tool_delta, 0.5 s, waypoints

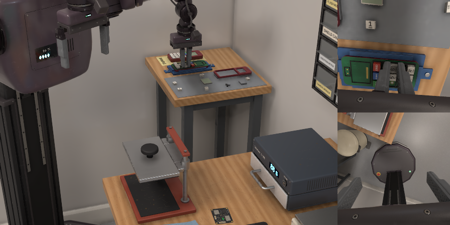R -207 523 1267, 0 100 0, -71 0 -71, 110. L 57 847 1969, 0 100 0, -95 0 -30, 11. Base. Camera 880, 0 47 88, 100 1 0

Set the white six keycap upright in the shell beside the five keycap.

R500500500500500500500 L500500500500501501515 B500500500
